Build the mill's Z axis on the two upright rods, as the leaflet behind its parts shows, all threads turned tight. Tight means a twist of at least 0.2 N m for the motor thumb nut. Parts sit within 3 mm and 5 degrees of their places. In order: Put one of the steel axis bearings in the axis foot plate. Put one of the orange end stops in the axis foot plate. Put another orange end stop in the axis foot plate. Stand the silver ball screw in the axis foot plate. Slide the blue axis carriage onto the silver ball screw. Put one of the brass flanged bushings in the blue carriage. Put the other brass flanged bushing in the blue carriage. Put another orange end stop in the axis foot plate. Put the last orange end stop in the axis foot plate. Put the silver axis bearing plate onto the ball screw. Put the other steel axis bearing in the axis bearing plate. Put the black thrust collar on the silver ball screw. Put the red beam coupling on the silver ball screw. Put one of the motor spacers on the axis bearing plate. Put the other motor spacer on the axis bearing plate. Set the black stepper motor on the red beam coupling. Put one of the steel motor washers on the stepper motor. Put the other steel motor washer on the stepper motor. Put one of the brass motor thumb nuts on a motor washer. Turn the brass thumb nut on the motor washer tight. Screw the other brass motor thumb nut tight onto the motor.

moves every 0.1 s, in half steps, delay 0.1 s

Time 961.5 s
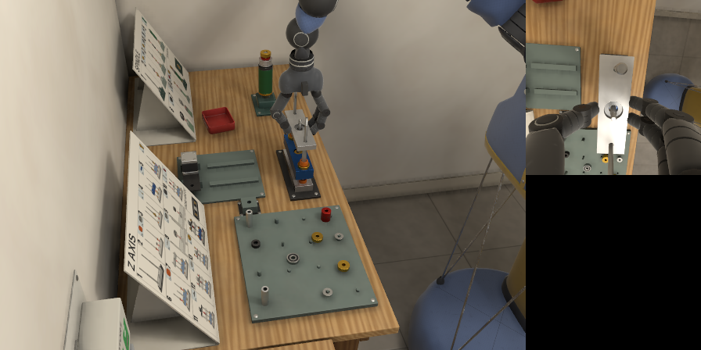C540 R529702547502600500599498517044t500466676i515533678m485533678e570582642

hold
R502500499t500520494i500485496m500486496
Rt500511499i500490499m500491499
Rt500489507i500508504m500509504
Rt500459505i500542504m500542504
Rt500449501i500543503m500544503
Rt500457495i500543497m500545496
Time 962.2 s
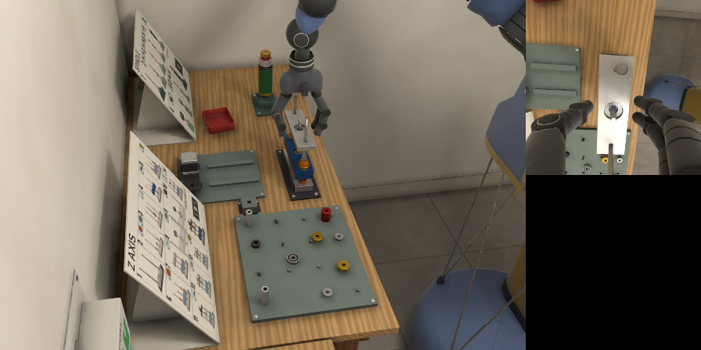C540 R528702547502600500599498517110t500432683i515565684m485565683e569582642

Rt500476494i500525494
Ri500515495m500514496
Rt500498499
Rt500498499i500503499
R502494499t500503500i500496500m500496500
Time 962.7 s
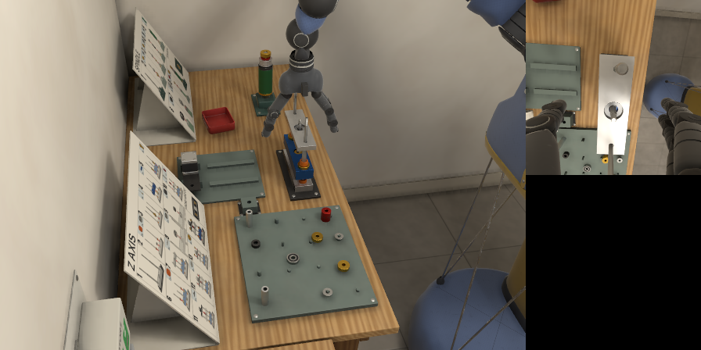C540 R529702547502600500599498517152t500410677i515590678m485590678e569582642

R502482499t500511499i500488500m500488499
R502466496t500512500i500488500m500489500
R502450483t500510499i500489499m500490499
R500446463t500507500i500489500m500489500
R497478432500498500500t500506500i500488500m500489500e478484444
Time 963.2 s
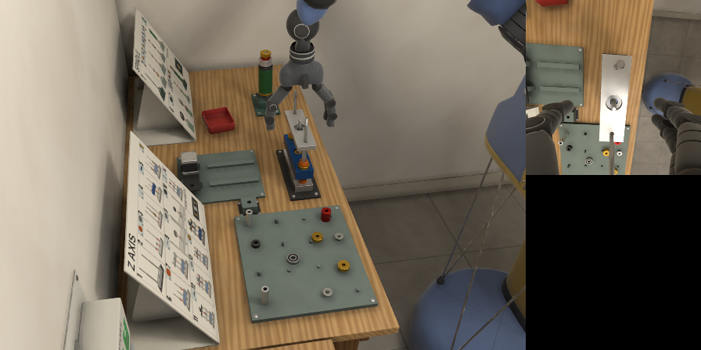C540 R528693544501600500599499517128t500424677i515573678m485574678e571578640

R494520408500496500500t500506500i500488500m500488500e456502421
R492546396501496502500t500506500i500488500m500488500e445516409
R491546394501496502500t500507500i500488500m500488500e446522408
R494544398498496501500t500508500i500488500m500488500e450526410
R495544396498494501500t500509500i500495500m500488500e453530410
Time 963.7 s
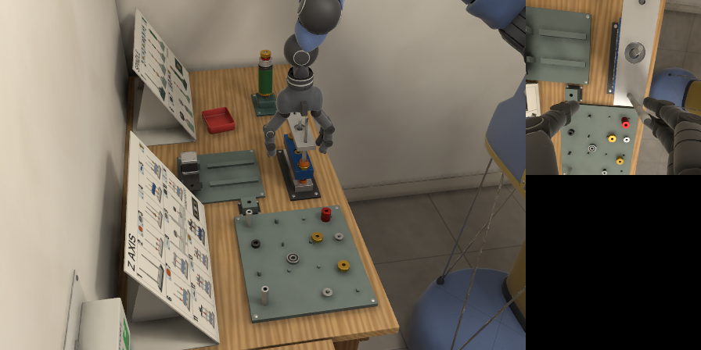C540 R526703518502600501598498520100t500434677i515557678m485556678e558580615

R494544395t500509500i500501500m500488497e456532408
R493546393498496501500t500509500i500505500m500488491e461534404
R492544396498496501500t500509500m500487485e467534405
R494544398500494503500t500509500m500488485e470536405
R492544396t500511494m500490490e473538403
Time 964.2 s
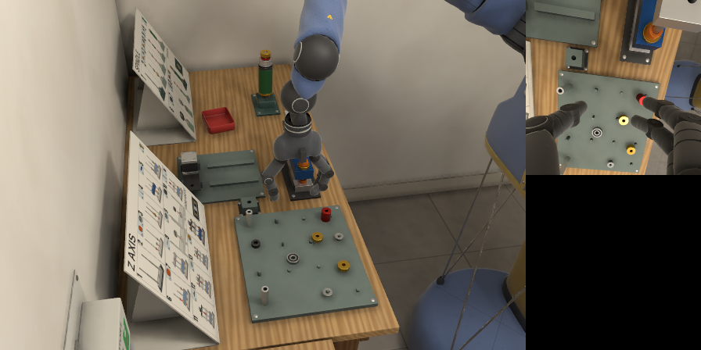C540 R524715490501600501597498525077t500448677i515558678m485535664e549587588

R492544396497496502500t500512489m500491496e478538404
R493544400497496502500t500512485m500496499e484538408
R495540409500496503500t500512487m500496500e487540415
R496528431500496503500e491534434
R498516454t500505496e495522459
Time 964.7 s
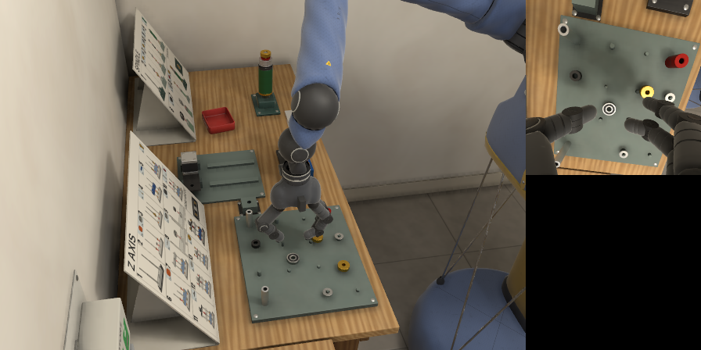C540 R523727466501600501596499528054t500466660i515558678m485527660e545596564

R500506480t500503499
R502500493t500502500
Rt500503500
Rt500503500
R502498499t500495505i500494500m500497499
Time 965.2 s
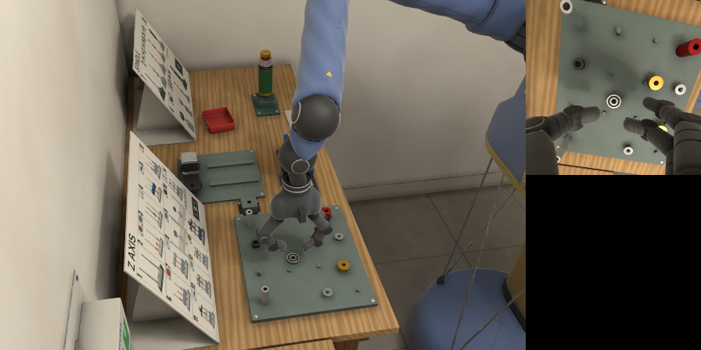C540 R522728464500600500596500529049t500471658i515558678m485526660e545597561

Rt500491504i500496500m500501500
R500498500t500502499i500489499m500501500
Ri500488494
Ri500488491
Ri500486484
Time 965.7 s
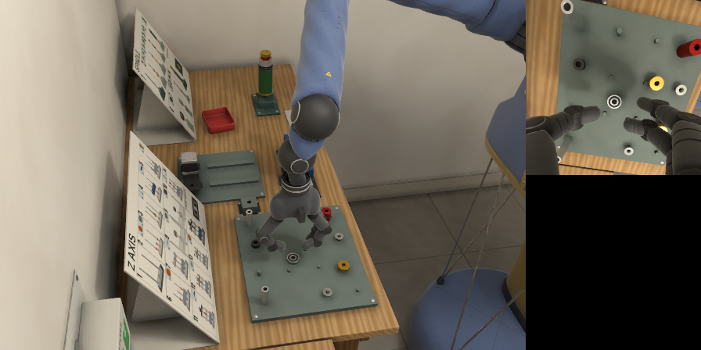C540 R522728464500600500596500529041t500471659i515543673m485526660e545597562

R502498499i500488487
Rt500496502i500489492
Rt500493503i500500501m500498499
R502502499t500501500i500495499m500500501
R503514500i500496499
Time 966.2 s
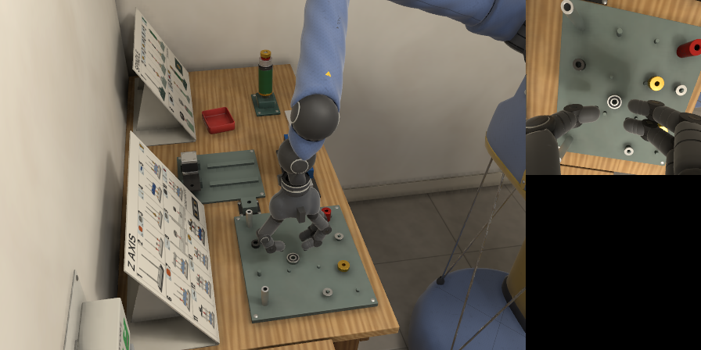C540 R522728464500600500596500529038t500468660i515531662m485526660e545597562

R503530500m500501500
R503542500
R502544499
R503534500
R503520500
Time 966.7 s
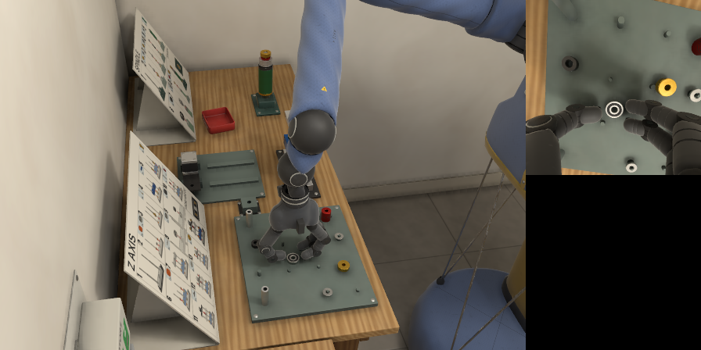C540 R522738464500600500596500529032t500472659i515527660m485527660e543604561

hold
hold
Rt500499500i500499500
Rt500503500i500495500m500496501
hold
Rt500504500i500495500m500495500
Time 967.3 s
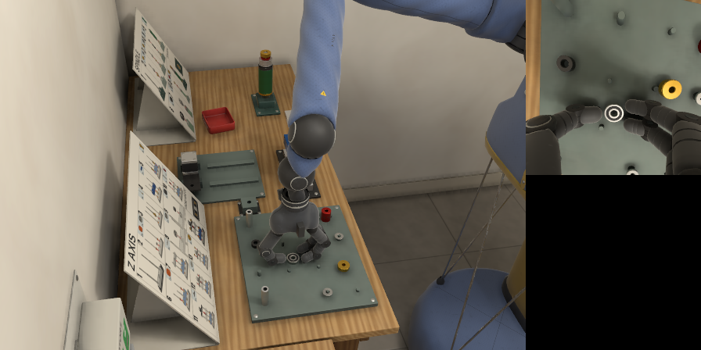C540 R522739464500600500596500529029t500473659i515524660m485525660e543605561

Rt500504500i500495500m500495500
Ri500495500m500495500
Rt500503500i500495500m500495500
Rt500503500i500495500m500495500
Rt500499500i500498500m500499500
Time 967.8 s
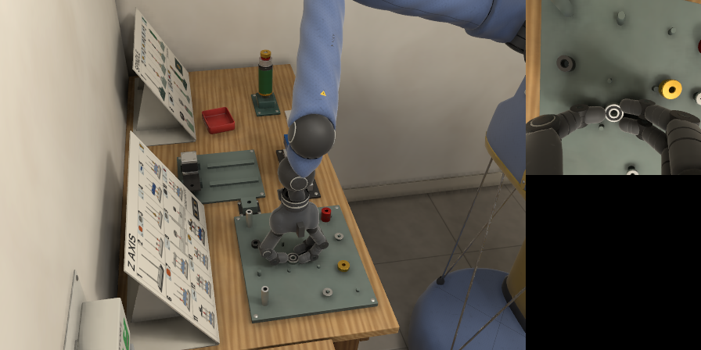C540 R522739464500600500596500529018t500477659i515518660m485519661e543605561

Rt500501499i500499499m500499499
Rt500503497i500498498m500497498
Rt500505497i500497498m500496498
hold
Rt500505498i500495498m500495498
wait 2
R502484499
R501468502
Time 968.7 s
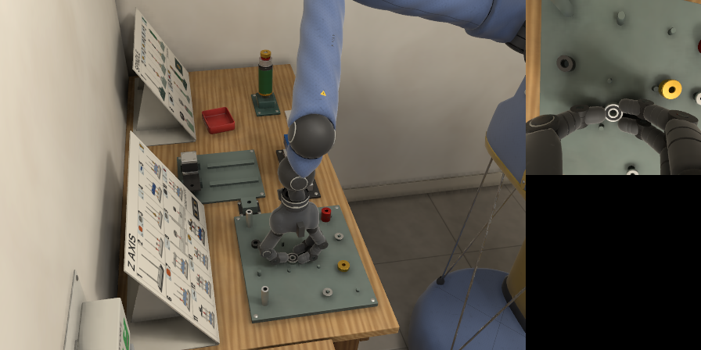C540 R522739464500600500596500529017t500478658i515517660m485518661e543604561

R502450516500504500500e508468521
R505438536500506500500
R507428560500510500500
R509424576500514500500
R509422583500516500500
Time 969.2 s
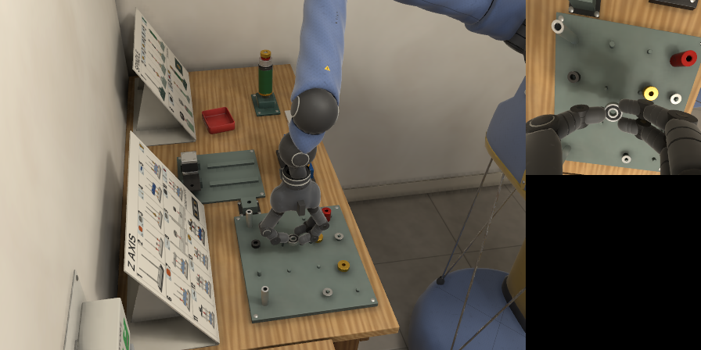C540 R523724474499600500597501523017t500478658i515517660m485518661e546594575

R509420586502516499500e523454588
R508422584502514499500e528454584
R508420584502514499500e530458585
R509422586502516499500e533462585
R508422584500516497500e535464584
